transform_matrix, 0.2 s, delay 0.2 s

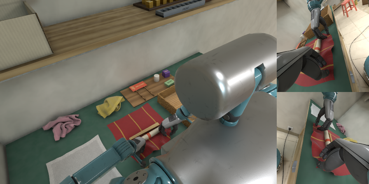R 340 -95 14, 0 1 -100, 53 85 0, 16, tips 15 33 123, 21 62 125, 4 65 125. L 335 94 14, 0 0 -100, -53 85 0, 17, tips 15 -31 123, 21 -62 124, 4 -65 125. Base. Camera -37 298 794, 64 -38 -66, -55 -83 -6
right matrix: -0.851 0.525 0.001 0.340 0.525 0.851 0.005 -0.095 0.002 0.005 -1.000 0.014; gripper: 0.016; thumb: 0.015 0.033 0.123; index: 0.021 0.062 0.125; middle: 0.004 0.065 0.125
left matrix: -0.849 -0.529 0.001 0.335 -0.529 0.849 0.002 0.094 -0.002 0.001 -1.000 0.014; gripper: 0.017; thumb: 0.015 -0.031 0.123; index: 0.021 -0.062 0.124; middle: 0.004 -0.065 0.125
base: 0.000 0.000 0.000

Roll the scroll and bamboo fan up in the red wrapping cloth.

right matrix: -0.851 0.526 0.000 0.340 0.526 0.851 0.005 -0.095 0.003 0.004 -1.000 0.012; thumb: 0.015 0.034 0.123; middle: 0.004 0.063 0.125
left matrix: -0.849 -0.529 0.003 0.336 -0.529 0.849 -0.002 0.093 -0.002 -0.004 -1.000 0.012; gripper: 0.015; thumb: 0.015 -0.035 0.123; index: 0.021 -0.060 0.125; middle: 0.004 -0.064 0.125
